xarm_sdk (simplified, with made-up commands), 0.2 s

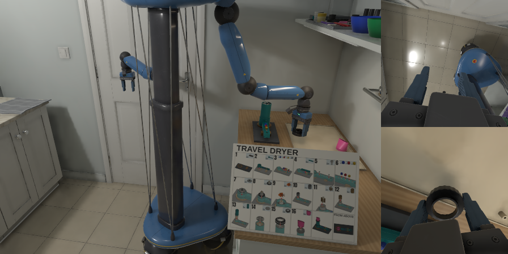R 370 -543 889, -1 0 -100, -41 -91 1, 66. L 80 565 990, 0 0 -100, 50 -87 0, 56. Base. Camera -1067 -945 1547, 70 58 -42, 64 -77 0
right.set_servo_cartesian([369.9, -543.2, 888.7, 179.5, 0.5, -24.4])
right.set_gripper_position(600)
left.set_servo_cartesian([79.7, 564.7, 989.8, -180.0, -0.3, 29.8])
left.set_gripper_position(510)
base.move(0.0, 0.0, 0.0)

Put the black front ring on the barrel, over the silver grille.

right.set_servo_cartesian([381.8, -528.2, 898.9, 179.3, 1.2, -3.2])
right.set_gripper_position(511)
left.set_servo_cartesian([80.0, 564.5, 989.9, -180.0, -0.3, 29.8])
base.move(-0.1, -0.1, 0.0)
